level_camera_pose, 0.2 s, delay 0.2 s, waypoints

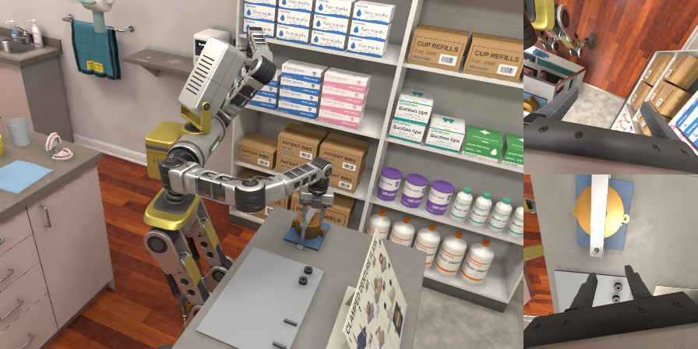R 240 906 1211, 0 100 0, 100 0 -7, 50. L 2 650 1844, 0 100 0, 22 0 97, 110. Base. Camera 1052, 4 52 85, 100 -7 0
R560726553500600500600500493050 L501663711500600500522500597110 B500500500

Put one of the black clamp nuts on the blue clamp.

R558731532500600500598500520050
